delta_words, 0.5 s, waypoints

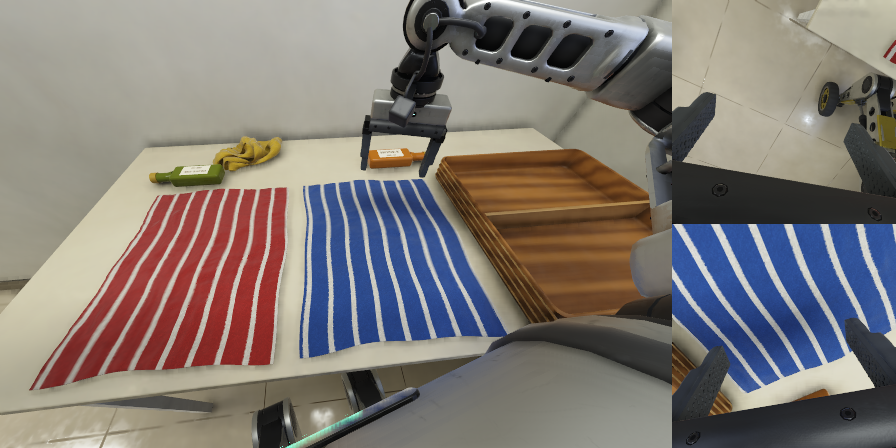R 108 244 361, -2 100 3, -99 -3 17, 99. L -554 183 -74, 0 100 0, 94 0 34, 110. Base. Head -20 49. Camera 385, 0 75 66, 100 0 0

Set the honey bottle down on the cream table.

R right 18 down 11 away 53 tipaway 1 cw 20 tipleft 2 close 4 L right 0 B500500500 E500500
